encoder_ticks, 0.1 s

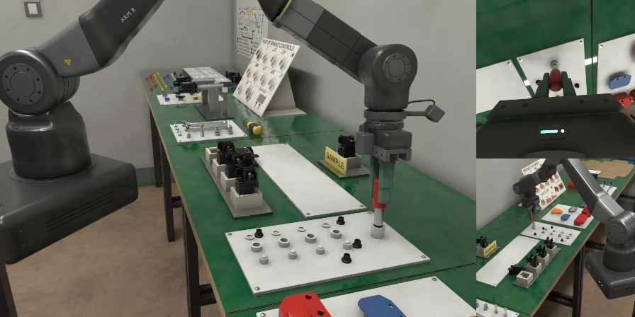R joints 59 60 62 -9 57 -3, 308 -596 84, -11 -9 -99, -77 -62 14, 23. Torso joints 502. Base. Camera -393 -738 406, 79 50 -35, 54 -84 0
2718,2735,2753,1941,2695,2016,23,502,0,0,2048

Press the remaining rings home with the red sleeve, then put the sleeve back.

2725,2739,2747,1962,2696,1997,13,502,0,0,2048
